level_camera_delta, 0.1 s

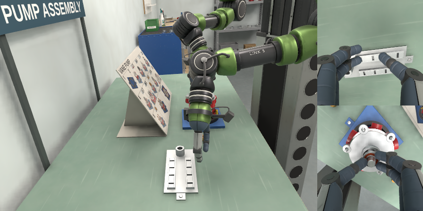R 139 324 859, 0 100 0, -70 0 72, 14, tips 0 -14 144, 12 17 146, -12 17 146. L 83 403 551, 0 100 0, -30 0 -95, 30, tips 0 24 146, 12 -23 146, -12 -22 146. Base. Camera 1319, -4 41 91, 100 9 0

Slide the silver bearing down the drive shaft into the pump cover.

R500508499500500500499t500498500i500501500m500499499 L500500500500500500501t500500500i500500500m500500500 B500500500
